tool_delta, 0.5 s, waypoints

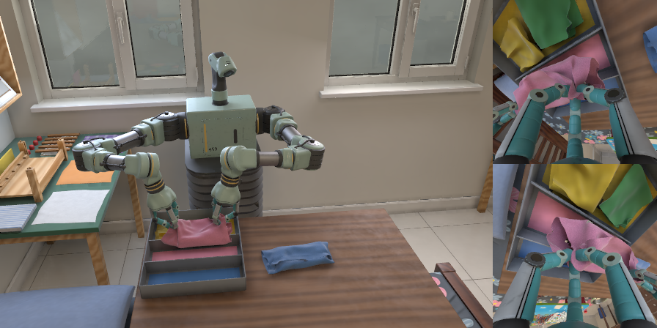R -260 823 1132, 24 97 3, 97 -24 9, 3, tips 0 -11 144, 8 4 142, -8 4 143. L -104 819 1147, -25 97 -3, 96 25 9, 3, tips 0 11 144, 7 -4 143, -8 -4 143. Base. Camera 973, -1 47 88, 100 2 0

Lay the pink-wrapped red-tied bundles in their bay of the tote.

R500496499499500500506t500518489i479489484m522488483 L501496501499500500497t500493496i492504496m508504496
